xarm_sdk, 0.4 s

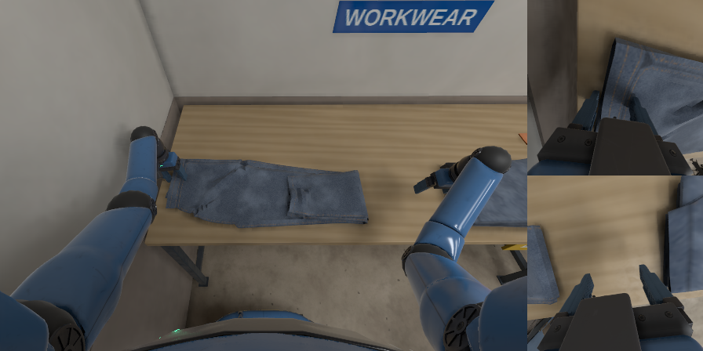R 531 -562 913, 24 0 -97, 1 -100 0, 84. L 643 341 818, 0 -17 -99, 1 -99 17, 57. Base. Head 0 55. Camera 101 -1 1601, 58 0 -82, 0 -100 0
right.set_servo_cartesian([530.7, -561.7, 913.0, 179.9, -14.1, 0.3])
right.set_gripper_position(761)
left.set_servo_cartesian([643.5, 341.5, 818.4, 170.2, 0.2, 0.3])
left.set_gripper_position(511)
base.move(0.0, 0.0, 0.0)
head.move(0.0, 54.9)

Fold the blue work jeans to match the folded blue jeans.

right.set_servo_cartesian([531.3, -561.4, 912.7, 179.9, -14.0, 0.3])
left.set_servo_cartesian([643.7, 338.4, 814.9, 169.9, 0.2, 0.3])
left.set_gripper_position(475)
base.move(0.0, -0.2, 0.0)
head.move(0.1, 54.9)
